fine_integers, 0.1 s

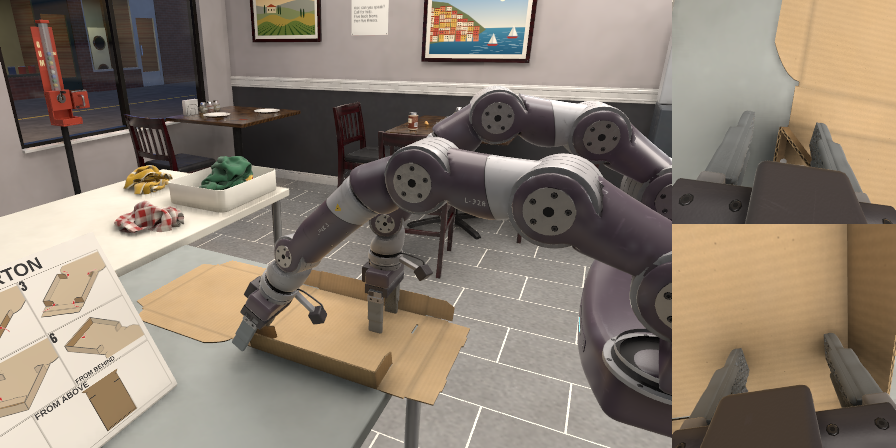R 511 -57 795, 0 0 -100, 1 -100 0, 76. L 696 154 820, 51 1 -86, 2 -100 0, 56. Base. Camera 172 768 1344, 45 -82 -36, -88 -48 -1
51061,-5658,79486,31415,195,62,7558,69586,15426,82036,-30232,-231,-8271,5606,0,0,0

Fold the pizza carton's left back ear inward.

50901,-5726,78702,31409,202,47,7612,67745,15513,81885,-30420,-247,-7612,3509,0,-16,-1
